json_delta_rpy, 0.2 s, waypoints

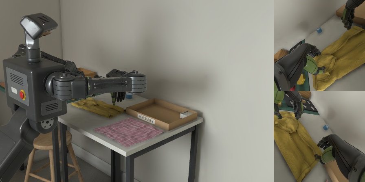R 514 -1 66, 3 8 -100, 83 56 7, 33, tips 15 27 124, 21 74 125, 4 76 125, -12 74 122, -28 76 109. L 475 190 63, 6 -8 -100, -100 2 -6, 50, tips 15 -15 124, 21 -79 125, 4 -82 125, -12 -82 122, -27 -82 109. Base. Camera -737 -1421 753, 67 67 -31, 71 -71 2

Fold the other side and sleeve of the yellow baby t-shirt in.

{"right": {"position": {"x": 6.2, "y": -8.5, "z": 7.0}, "rotation": {"roll": -1.1, "pitch": -0.1, "yaw": 8.6}, "grip": 0.37, "thumb": {"thumb_x": 0.1, "thumb_y": -5.3, "thumb_z": 0.8}, "index": {"index_x": 0.0, "index_y": -1.7, "index_z": 0.8}, "middle": {"middle_x": 0.0, "middle_y": -3.2, "middle_z": -0.3}, "ring": {"ring_x": 0.0, "ring_y": -1.2, "ring_z": 0.0}, "little": {"little_x": 0.1, "little_y": -1.2, "little_z": 0.0}}, "left": {"position": {"x": 4.1, "y": -7.7, "z": 4.1}, "rotation": {"roll": 0.0, "pitch": 0.1, "yaw": 0.7}, "grip": 0.32, "thumb": {"thumb_x": 0.0, "thumb_y": -9.4, "thumb_z": 0.0}, "index": {"index_x": 0.0, "index_y": 12.0, "index_z": 0.0}, "middle": {"middle_x": 0.0, "middle_y": 12.1, "middle_z": 0.0}, "ring": {"ring_x": 0.0, "ring_y": 12.0, "ring_z": 0.0}, "little": {"little_x": 0.0, "little_y": 10.3, "little_z": -0.5}}}
